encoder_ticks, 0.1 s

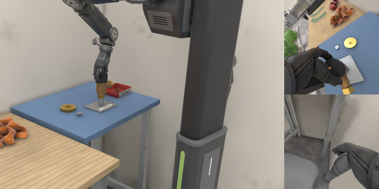R joints -19 10 -3 29 -32 29 59, 106 -242 635, -7 36 -93, 98 -15 -13, 81, tips 13 -10 103, 18 89 104, 3 90 105, -11 90 102, -24 88 86. L joints 86 12 -127 89 92 -74 -166, 433 82 979, 12 -22 -97, 44 -86 25, 57, tips 13 -2 105, 21 -71 105, 5 -72 105, -8 -36 47, -18 -35 42. Torso joints 932. Base. Camera -701 929 1402, 67 -66 -34, -69 -72 6
1832,2162,2010,2377,1687,2382,2715,81,13,-10,103,18,89,104,3,90,105,-11,90,102,-24,88,86,3029,2188,602,3062,3099,1209,156,57,13,-2,105,21,-71,105,5,-72,105,-8,-36,47,-18,-35,42,932,0,0,2048

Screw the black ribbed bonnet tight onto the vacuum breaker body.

1832,2163,2010,2376,1687,2383,2715,81,13,-10,103,18,89,104,3,90,105,-11,90,102,-24,88,86,3011,2203,632,3035,3150,1210,281,60,13,0,105,21,-73,105,5,-73,105,-9,-36,47,-18,-35,42,932,0,0,2048
